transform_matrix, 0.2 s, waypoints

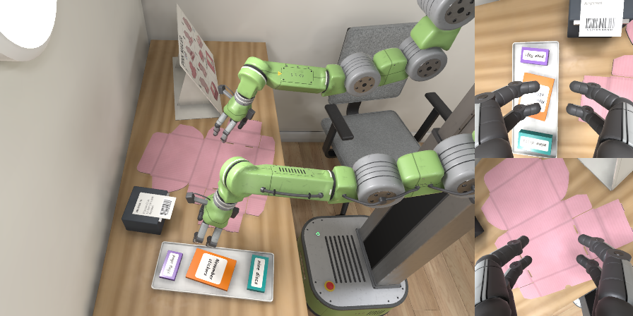R 606 -198 146, 26 -7 -96, -63 -77 -12, 75, tips 18 -46 147, 18 46 147, -18 46 147, -18 -46 147. L 690 156 116, 36 6 -93, -16 -98 -13, 40, tips 18 29 133, 18 -27 130, -18 -27 130, -18 27 130. Base. Camera 665 576 976, -8 -61 -79, -100 6 5
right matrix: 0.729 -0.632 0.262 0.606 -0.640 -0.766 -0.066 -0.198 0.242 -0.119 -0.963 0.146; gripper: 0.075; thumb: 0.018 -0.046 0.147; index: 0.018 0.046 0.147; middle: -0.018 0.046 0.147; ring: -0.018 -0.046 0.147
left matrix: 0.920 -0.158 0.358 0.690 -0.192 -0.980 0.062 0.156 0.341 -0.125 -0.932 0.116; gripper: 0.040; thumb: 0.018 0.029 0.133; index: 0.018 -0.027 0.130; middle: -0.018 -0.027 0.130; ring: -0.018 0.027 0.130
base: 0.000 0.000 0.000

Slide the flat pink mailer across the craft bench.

right matrix: 0.866 -0.354 0.352 0.649 -0.365 -0.930 -0.037 -0.199 0.341 -0.096 -0.935 0.146
left matrix: 0.885 -0.146 0.441 0.738 -0.179 -0.983 0.034 0.156 0.429 -0.109 -0.897 0.127; gripper: 0.044; thumb: 0.018 0.032 0.133; index: 0.018 -0.028 0.131; middle: -0.018 -0.028 0.131; ring: -0.018 0.028 0.131
